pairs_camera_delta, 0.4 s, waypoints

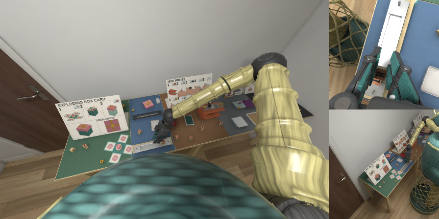R -54 209 767, -37 75 55, -24 -64 73, 21. Base. Camera 819, 0 -62 -78

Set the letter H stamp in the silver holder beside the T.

position x=+1 y=+12 z=+12 rotation rx=-0.4 ry=+0.0 rz=+0.2 grip=-5 | base forward=+0 left=+0 turn_left=+0.0
